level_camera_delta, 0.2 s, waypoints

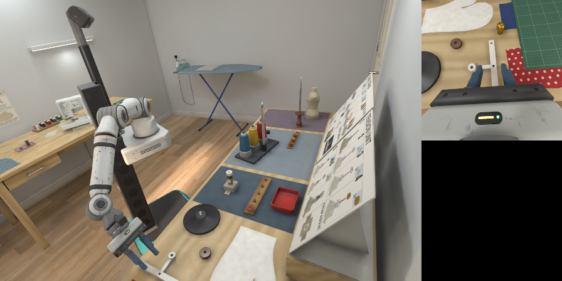R -287 630 437, 61 71 -36, -51 0 -86, 42. Base. Camera 1493, -7 48 87, 99 15 0

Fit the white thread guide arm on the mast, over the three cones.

R503526495500500500500
